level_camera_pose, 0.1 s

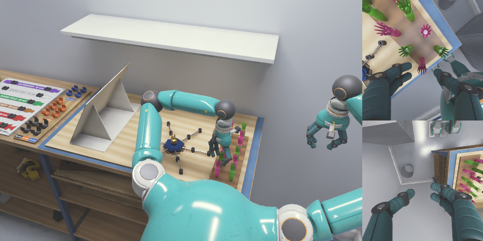R 460 645 724, 6 99 15, -92 -1 38, 31, tips 0 -25 145, 12 24 147, -12 23 147. L 153 835 853, -1 100 0, 45 0 -89, 44, tips 0 31 145, 12 -30 147, -12 -30 147. Base. Camera 975, 0 60 80, 100 0 0
R615661431506599515408499538031t500500500i500500500m500500500 L538709463499600500545500411044t500500500i500500500m500500500 B500500500

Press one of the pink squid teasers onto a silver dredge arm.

R615661431505599515408499538031t500501500 L538709463500600500545500411044m500499500
